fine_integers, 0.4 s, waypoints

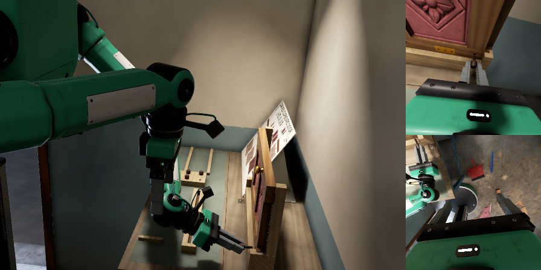R 480 -301 1138, 0 0 -100, 0 -100 0, 110. L 651 -82 878, 91 0 -42, 0 -100 1, 15. Base. Camera 585 -981 1519, -5 93 -35, 99 8 7
47979,-30057,113817,-31404,7,33,11000,65063,-8231,87844,26417,36,16901,1476,0,0,0

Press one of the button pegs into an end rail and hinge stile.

47980,-30074,113815,-31413,6,16,11000,66420,-8297,87714,26473,-84,16788,0,10,-40,-1
